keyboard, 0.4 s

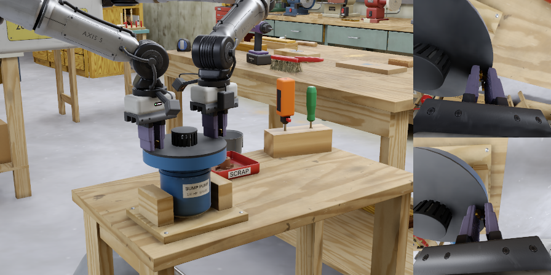R -118 338 1163, 0 100 0, -75 0 -66, 13. L 13 338 1248, 0 100 0, 76 0 65, 13. Base. Camera 526, 0 27 96, 100 2 0

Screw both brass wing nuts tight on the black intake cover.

R> d1 r1 q7 z29 L> q7 z29
